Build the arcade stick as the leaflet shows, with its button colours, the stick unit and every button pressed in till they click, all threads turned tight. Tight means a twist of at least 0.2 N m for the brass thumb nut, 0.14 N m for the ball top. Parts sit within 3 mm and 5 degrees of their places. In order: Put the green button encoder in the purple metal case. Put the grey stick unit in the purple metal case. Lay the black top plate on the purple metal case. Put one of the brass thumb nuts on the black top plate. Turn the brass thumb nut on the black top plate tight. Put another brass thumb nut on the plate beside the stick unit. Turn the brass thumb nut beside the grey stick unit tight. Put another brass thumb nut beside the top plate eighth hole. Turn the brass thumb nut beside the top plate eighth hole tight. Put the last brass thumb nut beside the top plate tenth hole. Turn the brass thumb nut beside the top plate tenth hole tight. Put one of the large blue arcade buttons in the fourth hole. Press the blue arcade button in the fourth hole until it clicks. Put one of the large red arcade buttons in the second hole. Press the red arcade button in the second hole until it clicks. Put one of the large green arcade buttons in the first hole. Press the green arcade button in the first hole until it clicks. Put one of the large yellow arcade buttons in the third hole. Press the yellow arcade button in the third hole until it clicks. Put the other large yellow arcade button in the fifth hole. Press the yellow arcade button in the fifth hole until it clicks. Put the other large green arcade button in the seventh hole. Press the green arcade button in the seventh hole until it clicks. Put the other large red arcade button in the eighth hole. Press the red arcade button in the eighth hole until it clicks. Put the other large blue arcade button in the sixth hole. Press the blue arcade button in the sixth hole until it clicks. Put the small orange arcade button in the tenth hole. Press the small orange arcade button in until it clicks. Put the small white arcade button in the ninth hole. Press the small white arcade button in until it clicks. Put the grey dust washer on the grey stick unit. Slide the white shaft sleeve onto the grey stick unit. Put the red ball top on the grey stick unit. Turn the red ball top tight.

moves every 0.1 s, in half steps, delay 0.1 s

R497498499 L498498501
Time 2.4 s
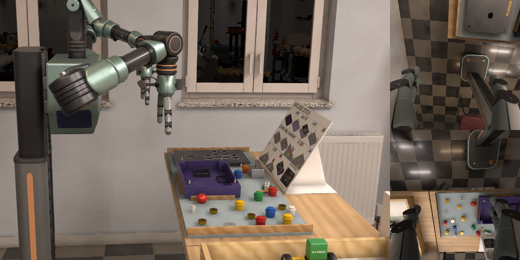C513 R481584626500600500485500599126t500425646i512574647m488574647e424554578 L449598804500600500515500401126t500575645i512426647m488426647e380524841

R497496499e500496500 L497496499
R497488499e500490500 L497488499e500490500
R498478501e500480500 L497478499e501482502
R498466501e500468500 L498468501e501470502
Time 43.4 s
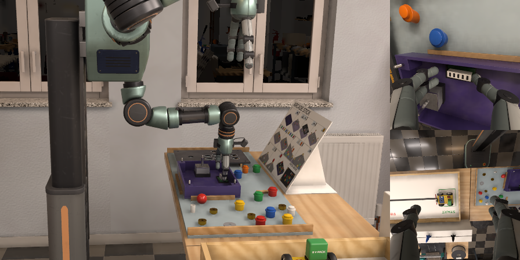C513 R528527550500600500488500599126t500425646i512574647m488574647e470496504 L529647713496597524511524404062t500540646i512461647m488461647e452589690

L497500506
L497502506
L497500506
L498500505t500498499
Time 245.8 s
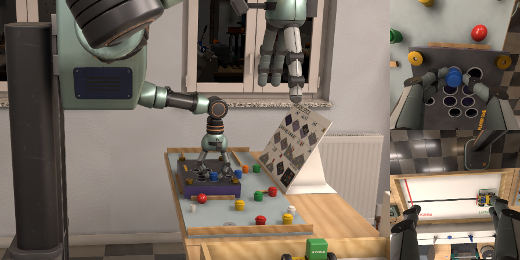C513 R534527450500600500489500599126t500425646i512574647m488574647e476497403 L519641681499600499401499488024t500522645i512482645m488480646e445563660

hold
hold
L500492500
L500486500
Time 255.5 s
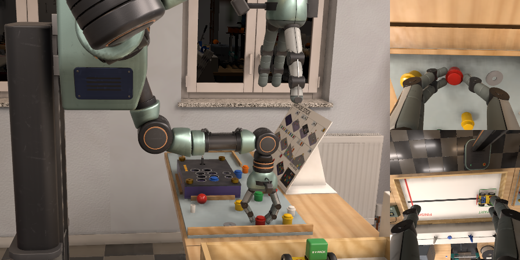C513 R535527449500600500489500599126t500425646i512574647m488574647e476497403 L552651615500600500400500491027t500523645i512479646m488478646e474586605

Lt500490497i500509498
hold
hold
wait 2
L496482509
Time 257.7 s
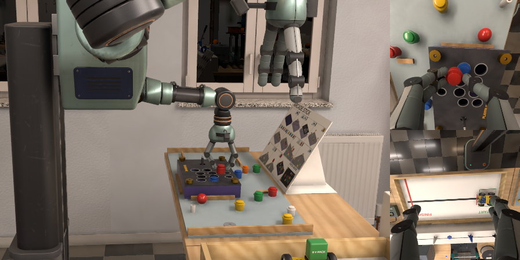C513 R534527450500600500489500599126t500425646i512574647m488574647e476497403 L524633684500600500401500488026t500522645i512479647m488479646e449561662

L473508563
L480514543
L488520525
L495516507
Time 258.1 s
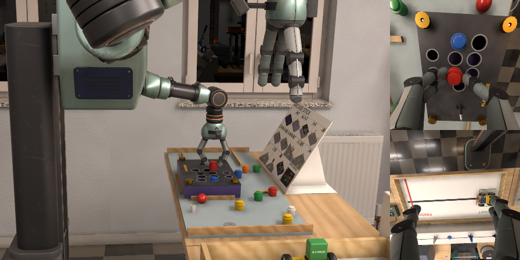C513 R534527450500600500489500599126t500425646i512574647m488574647e476497403 L519635698500600500401500488026t500522645i512479647m488479646e449556665

L498506501
hold
hold
hold
hold
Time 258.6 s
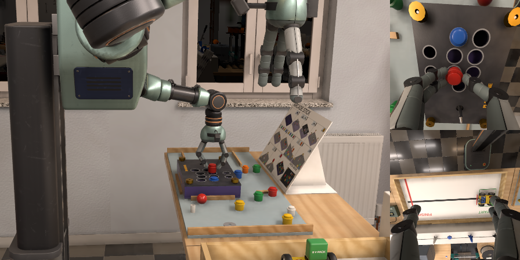C513 R535527450500600500489500599126t500425646i512574647m488574647e476497403 L518637699500600500401500488026t500522645i512479647m488479646e450558664

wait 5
L499496498
hold
hold
L497498499
hold
hold
L500500500
L500504500
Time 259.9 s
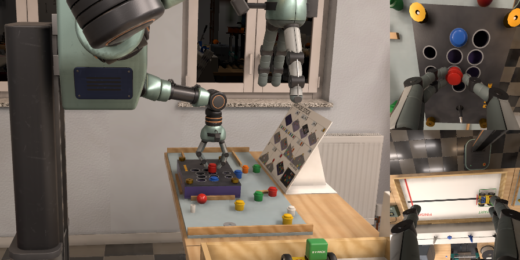C513 R535527450500600500489500599126t500425646i512574647m488574647e476497403 L519637699500600500401500488026t500522645i512479647m488479646e450558664

L498506501
L497508504
hold
L498504501
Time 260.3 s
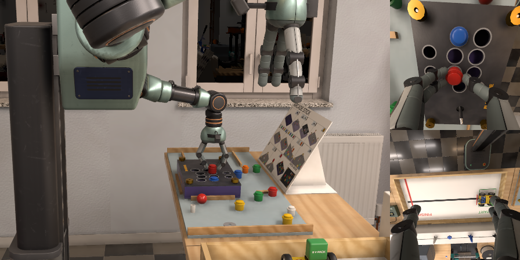C513 R535527450500600500489500599126t500425646i512574647m488574647e476497403 L519638700500600500401500488026t500522645i512479647m488479646e451558664

L499508498
L498514496
L498512496
hold
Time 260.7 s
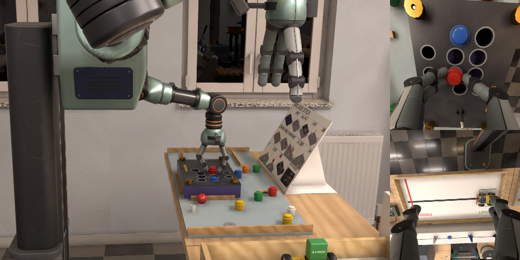C513 R534527450500600500489500599126t500425646i512574647m488574647e476497403 L519641700500600500401500488026t500522645i512479647m488479646e452560663

hold
hold
L497498499t500495499i500504499m500504499
Lt500501500i500501500m500501500
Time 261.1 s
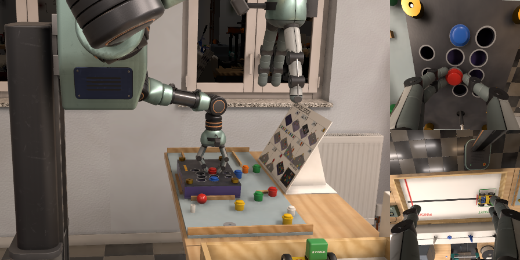C513 R534527450500600500489500599126t500425646i512574647m488574647e476497403 L519641700500600500401500488026t500522645i512479647m488479646e452560662

L497496499t500501500i500498500m500498500
Lt500502500i500497500m500497500
Lt500503500i500496500m500496500
Lt500508500i500491500m500492500
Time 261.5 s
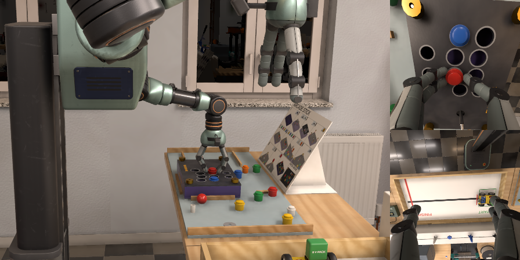C513 R535527450500600500489500599126t500425646i512574647m488574647e476497403 L519641700500600500401500488030t500524645i512477647m488477646e452560662

Lt500507500
hold
hold
hold
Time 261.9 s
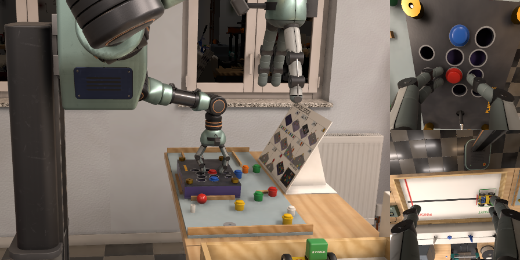C513 R534527450500600500489500599126t500425646i512574647m488574647e476497403 L519641700500600500401500488045t500531645i512469647m488470647e452560662

L500496500
L500492500
L500482500500498496500
L503470501502498487500
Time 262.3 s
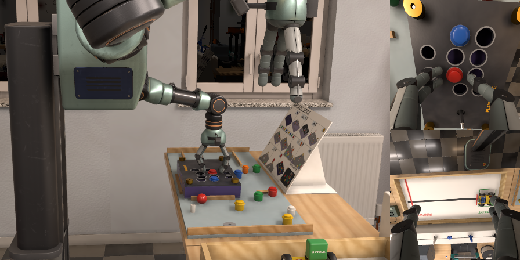C513 R535527450500600500489500599126t500425646i512574647m488574647e476497403 L519640700500600500401500488046t500532645i512469647m488469647e452560663

L515468503503500480500
L537476505502500474500
L540492506501500477500
L524510503
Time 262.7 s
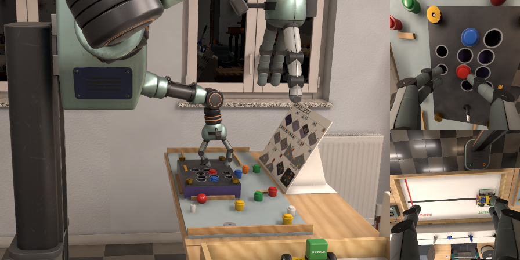C513 R534527450500600500489500599126t500425646i512574647m488574647e476497403 L524635700514599501402515488046t500532645i512469647m488469647e447555666

L506522499
L499522498
L497518499
hold
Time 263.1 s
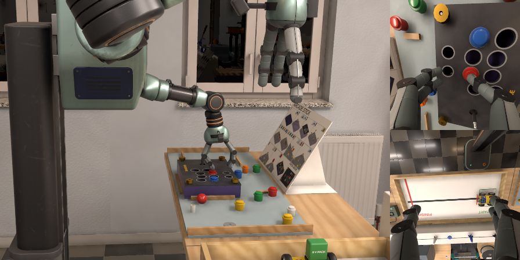C513 R534527449500600500489500599126t500425646i512574647m488574647e476496403 L526638700517599502402517488045t500531645i512469647m488469647e449557665

hold
Lt500502501
Lt500503502
L504506498498500505500t500512502i500492500m500491500
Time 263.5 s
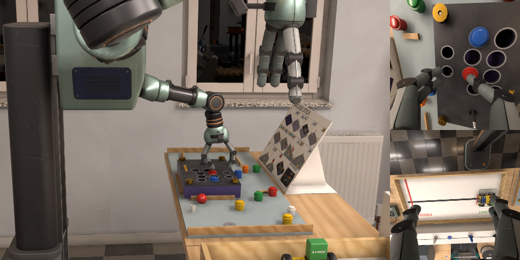C513 R534527449500600500489500599126t500425646i512574647m488574647e476497403 L526638700516599502402517488045t500531644i512469647m488469647e450558664

L511492491497500520500t500514502
L525482475497500527500t500516501
L544478455498500522500t500508500
L556484435499502510500t500499499
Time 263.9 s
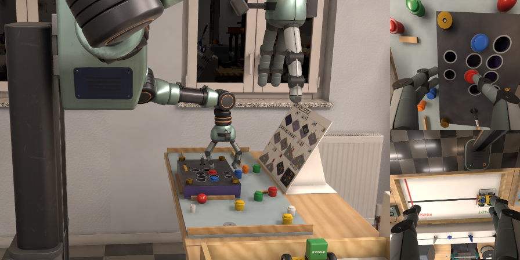C513 R535527450500600499489500599126t500425646i512574647m488574647e476496403 L530636697503600500401503488066t500544646i512461647m488461647e457561661

L568490421t500496499
L573496416
L574500416t500498500
L568508424501502502500
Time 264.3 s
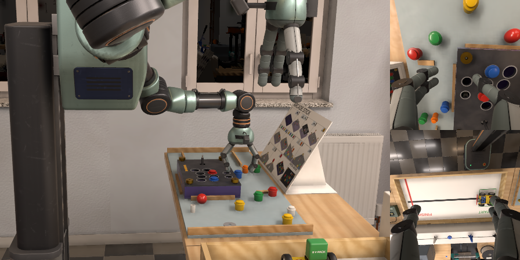C513 R534527449500600500489500599126t500425646i512574647m488574647e476497403 L544635682501600500401501489064t500542645i512461647m488461646e469567653

L561518437t500499500
L546524452
L531524465
L515516478
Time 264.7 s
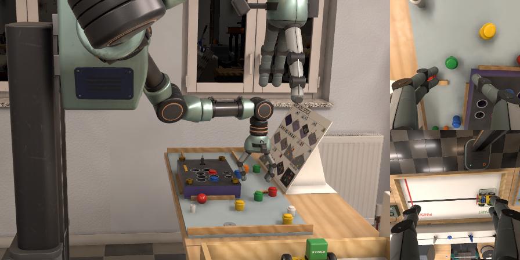C513 R535527450500600500489500599126t500425646i512574647m488574647e476497403 L556639670500600500401500490063t500541645i512461647m488461646e481571642

hold
L500500500
hold
hold
